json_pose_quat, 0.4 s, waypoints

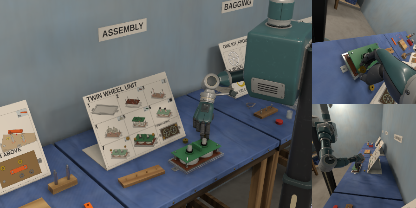R 322 -144 65, 0 0 -100, -22 98 0, 18, tips 12 30 124, 24 63 125, 6 63 125, -10 40 63, -21 39 57. Base. Camera -258 1300 980, 44 -78 -45, -87 -50 1
{"arm": {"position": [0.322, -0.144, 0.065], "rotation": [0.002, -0.110, 0.994, 0.000], "gripper": 0.018, "thumb": [0.012, 0.030, 0.124], "index": [0.024, 0.063, 0.125], "middle": [0.006, 0.063, 0.125], "ring": [-0.010, 0.040, 0.063], "little": [-0.021, 0.039, 0.057]}, "base": [0.000, 0.000, 0.000]}

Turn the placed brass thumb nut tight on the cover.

{"arm": {"position": [0.321, -0.144, 0.066], "rotation": [0.001, 0.101, 0.995, 0.003], "gripper": 0.004, "thumb": [0.013, 0.031, 0.124], "little": [-0.021, 0.039, 0.056]}}
